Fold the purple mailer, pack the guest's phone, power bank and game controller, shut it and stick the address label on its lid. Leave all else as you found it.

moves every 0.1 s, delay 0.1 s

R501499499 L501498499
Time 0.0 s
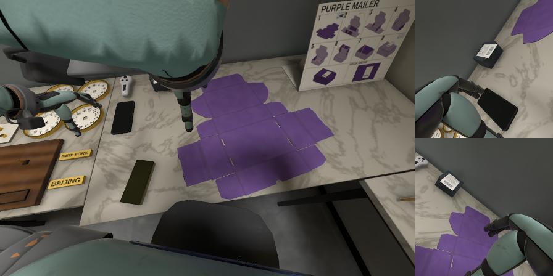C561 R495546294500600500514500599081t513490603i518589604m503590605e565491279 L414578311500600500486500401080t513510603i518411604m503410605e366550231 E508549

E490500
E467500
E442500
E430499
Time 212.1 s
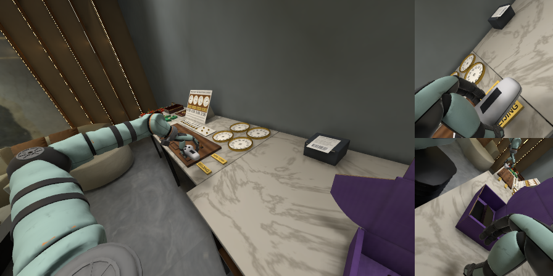C527 R603576205500600500449500586044t513511605i518568605m504568605e590560125 L465581380500600500416500446042t513489605i518435605m503432605e401530311 E546516

R499497499 L499497499
R499494498e500494500 L499492498e501493500
R499489498e499487499 L499487498e501486500
R499483498501500499500e498479498 L499482498501500499500e501481501
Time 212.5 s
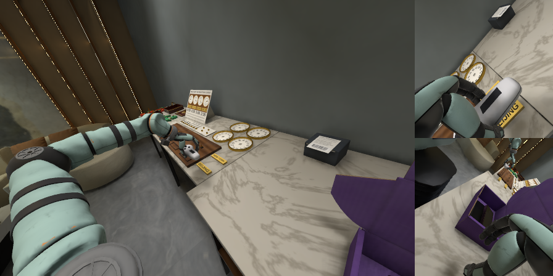C527 R604576205500600500449500586044t513511605i518568605m504568605e590559125 L466581381500600500416500446042t513489605i518435605m503432605e402529311 E546516

R498479498e497474498 L499478498e500478501
R498476498e498469498 L499475499e500477502
R499472498e498466499 L499472499e500477502
R500474499e498467499 L500474499e500479502
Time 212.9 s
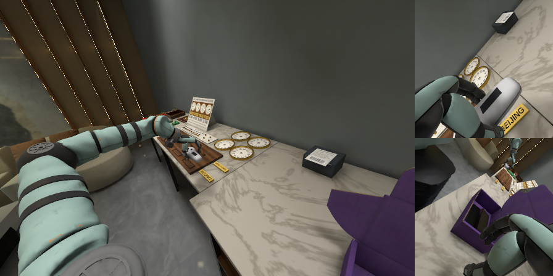C525 R608578209501600501449499586044t513511605i518568605m504568605e593559128 L471582385501600501416501446042t513489605i518435605m503432605e406531316 E546516

R500477499e498469499 L500476499e500481502
R500480499e498472498 L499479499e499483502
R499480499e498472498 L499479499e499484502
R499478499e498471499 L500478499e500483502
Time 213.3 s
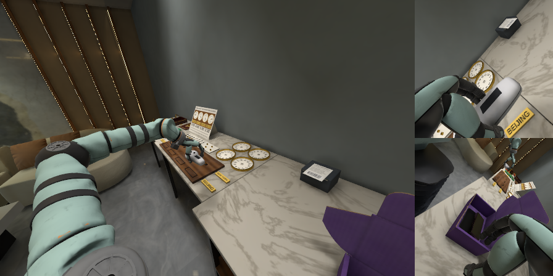C523 R613579213500600501450500587044t513511605i518568605m504568605e596558132 L477584390501600500415501447042t513489605i518435605m503432605e411534322 E546516

R499478499e498471499 L500478499e500484502
R500480499e498473499 L499479499e500485502
R500481499e498475499 L500480499e500486502
R500480499e498475500 L500479500e500486502
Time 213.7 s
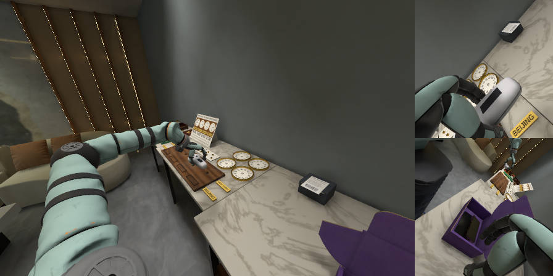C521 R617581218501600501450500587044t513511605i518568605m504568605e600554136 L482585395501600500415501447042t513489605i518435605m503432605e416536328 E546516

R499480499e498475500 L500480499e500486502
R499480498e498475500 L499480499e500486501
R500482498e499479500 L499482499e500487501
R500483499e500481501 L500482499e500487502
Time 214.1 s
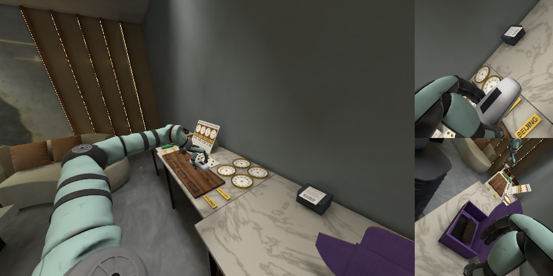C520 R621582221500600501450500587044t513511605i518568605m504568605e602553139 L486586399501600501415501447042t513489605i518435605m503432605e419539332 E546516

R500480499500500500500e500479501 L500479499e501485502
R499480499e500480501 L500480499e501485501
R499483499e500485501 L500483499e501488502
R500483499e501485501 L499481499e501487502
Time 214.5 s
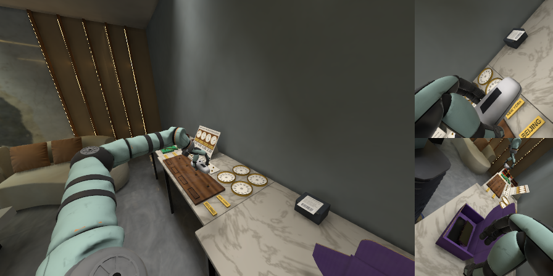C519 R624583224500600501450500587044t513511605i518568605m504568605e605553142 L490588402501600500415501447042t513489605i518435605m503432605e422542335 E546516

R500481499e501484501 L500479499500500501500e501485501
R500482499e501485501 L500482499e501486502
R500486499500500500500e501487501 L500486499e501486501
R499491499e501491501 L500491499e501491501
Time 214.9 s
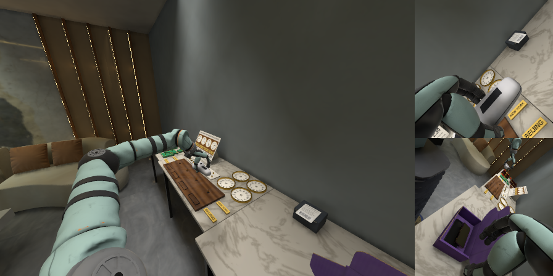C518 R627585226500600501450500587044t513511605i518568605m504568605e608556145 L492590405500600500415500448042t513489605i518435605m503432605e425545338 E546516

Le500499501
R500499499
hold
L499497499
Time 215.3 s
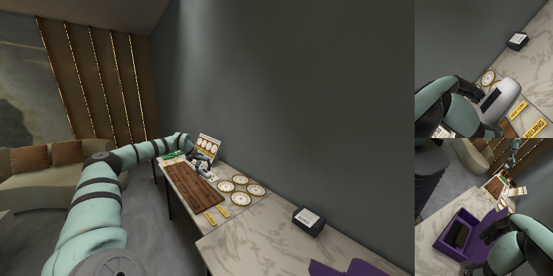C517 R627587227500600500450500587044t513511605i518568605m504568605e608558145 L493592405500600500415500447042t513489605i518435605m503432605e426547339 E546516

R499497498500500500500
E498501
E484509
E459523
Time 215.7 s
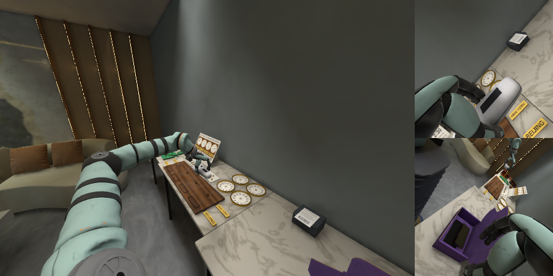C518 R627587228500600500450500587044t513511605i518568605m504568605e609557146 L492592405500600500415500447042t513489605i518435605m503432605e425547338 E546516

E427541
E397559
E372573
Lt500477495m500510498 E357581
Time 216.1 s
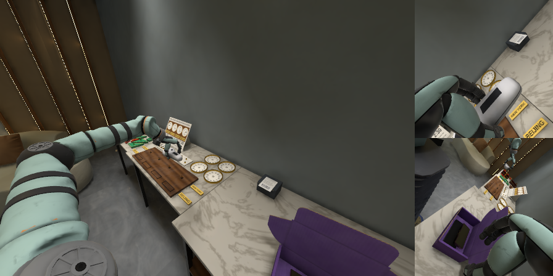C529 R621583269500600500424500565044t513511605i518568605m504568605e630553186 L435588393500600500437500422042t513489605i518435605m503432605e393543308 E527527

E353583
E360579
E377570
E403555
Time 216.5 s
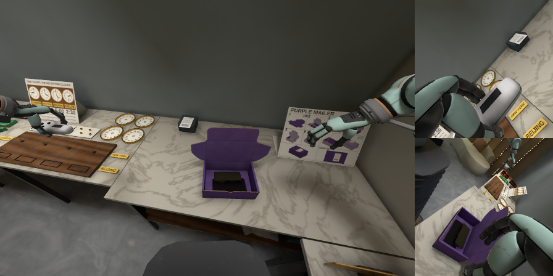C550 R574576335500600500400500508044t513511605i518568605m504568605e631546273 L351581325500600500495500400042t512488604i518435605m503432605e368536232 E490548

E437536
hold
hold
hold
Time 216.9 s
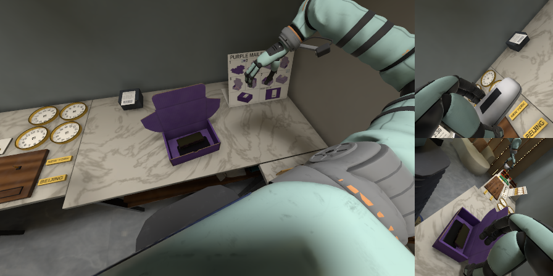C558 R543573353500600500402500480044t513511605i518568605m504568605e615544309 L331578282500600500523500403042t512488604i518435605m503432605e373533197 E474557

hold
hold
hold
L504500499501500499500
L517510497504501497500
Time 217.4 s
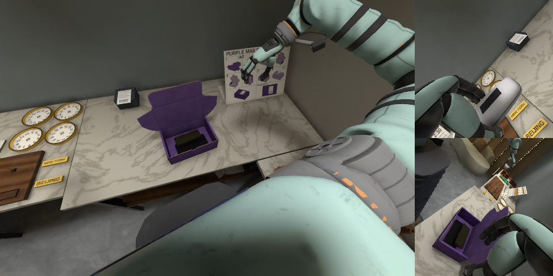C559 R542573354500600500402500480044t513511605i518568605m504568605e614544310 L331578281500600500524500403042t512488604i518435605m503432605e373533196 E474557

L531521496508502495500
L537525496510502494500
L538526497510502494500
L538527499510503495500
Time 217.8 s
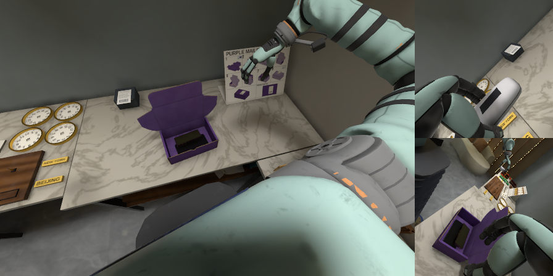C559 R542573354500600500402500480044t513511605i518568605m504568605e614544310 L344588281507599512521510403042t512488604i518435605m503432605e376531190 E474557

L538528500510504496500t502477495
L538528502509505497500
L538528505509505499500
L538527507508505501500
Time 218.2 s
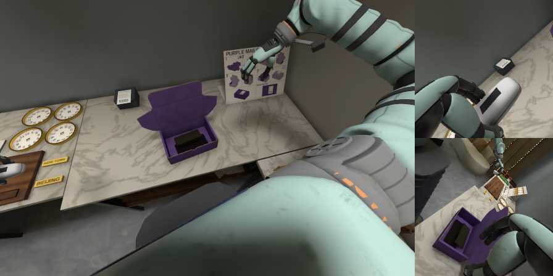C559 R542573354500600500402500480044t513511605i518568605m504568605e614544310 L363603283513595527515525404042t512488604i518435605m503432605e377532187 E474557

L538526509507505503500
L538523514507506505500
L538521518506506507500
L538518522504505509500
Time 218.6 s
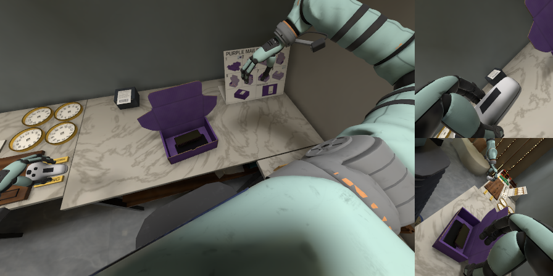C559 R542573354500600500402500480044t513511605i518568605m504568605e614544311 L380615289509593535505535406042t513488604i518435605m503432605e373541192 E474557

L538515524502504510500
L538513525500503511500
L539510525499502511500
L540507525497500509500
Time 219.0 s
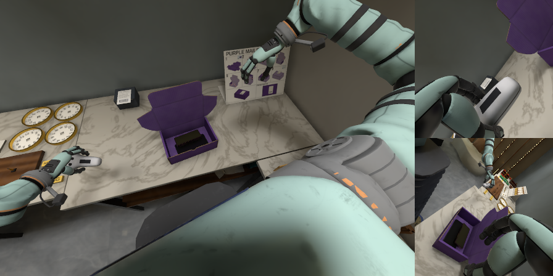C559 R542573354500600500402500480044t513511605i518568605m504568605e614544310 L396621301495593536495536407042t513488604i518435605m503432605e370546210 E474557

L540506524496498508500
L541505524496497507500
L541504524496497505500
L542502523496496503500
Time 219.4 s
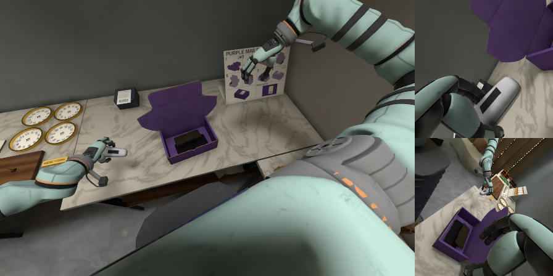C559 R542573354500600500402500480044t513511605i518568605m504568605e614544310 L414625312485594530495529404042t513488604i518435605m503432605e372554232 E474557

L543502521496494502500
L544502519496493500500e523519549
L544502518495493499500e527516547
L543502517495493498500e530517542
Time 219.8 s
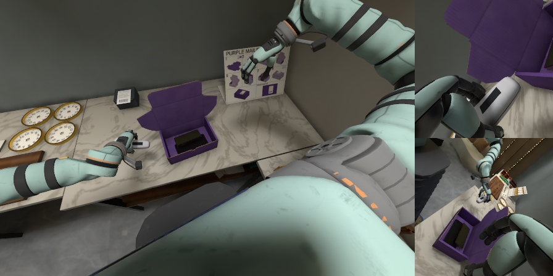C559 R542573353500600500402500480044t513511605i518568605m504568605e614543310 L433627321481596521504522402042t513488604i518435605m503432605e382563253 E474557

L544502516496493497500e533517538
L544502515496492496500e536517535
L544502514496492496500e538516531
L544502513496492495500e539515527
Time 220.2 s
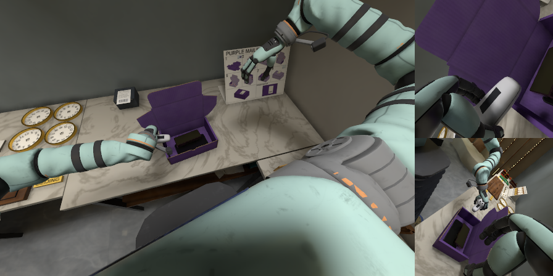C559 R542573353500600500402500480044t513511605i518568605m504568605e614543310 L450629327484598512515515402042t513488604i518435605m503432605e393569265 E474557

L544503511496492494500e540513524
L544503511497491494500e541512521
L544503511497491493500e542511517
L544503510497491492500e543510514
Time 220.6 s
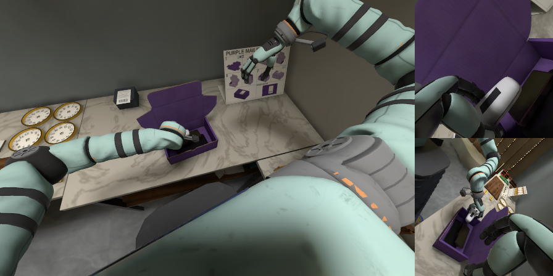C559 R542573353500600500402500480044t513511605i518568605m504568605e613543310 L473631334493600503531505405042t513488604i518435605m503432605e416576278 E474557

L541503508497492493500e540508511
L524501504498495496500
L507498501
L499498499501500499500
